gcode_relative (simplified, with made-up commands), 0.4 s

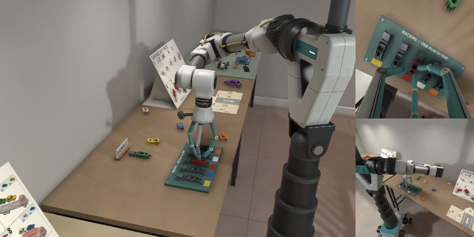R 300 -208 47, 0 0 -100, -44 -90 0, 19, tips 0 -16 200, 13 8 199, -14 8 200. Base. Camera 641 972 746, -19 -89 -41, -98 19 3

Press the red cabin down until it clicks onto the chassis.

G91 G1 X-0.1 Y-0.2 Z-9.7 A0.0 B0.0 C0.0 S7.8
M100 (thumb) 0.0 2.8 -0.5
M100 (index) -1.9 -1.5 -0.5
M100 (middle) 3.9 -2.4 -0.6
